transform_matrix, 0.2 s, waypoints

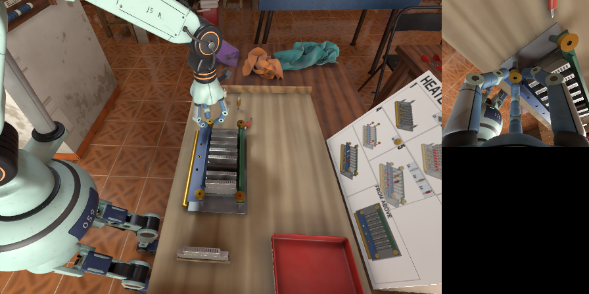R 411 247 95, 0 0 -100, 37 -93 0, 26, tips 0 -21 146, 19 11 146, -18 10 146. Base. Camera 488 -250 566, -6 63 -77, 100 5 -3
matrix: 0.927 0.374 0.003 0.411 0.374 -0.927 0.000 0.247 0.003 0.002 -1.000 0.095; gripper: 0.026; thumb: 0.000 -0.021 0.146; index: 0.019 0.011 0.146; middle: -0.018 0.010 0.146
base: 0.000 0.000 0.000

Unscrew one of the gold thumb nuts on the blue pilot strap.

matrix: 0.919 0.394 0.004 0.411 0.394 -0.919 0.000 0.247 0.003 0.002 -1.000 0.094; gripper: 0.019; thumb: 0.000 -0.016 0.146; index: 0.015 0.009 0.146; middle: -0.015 0.008 0.146
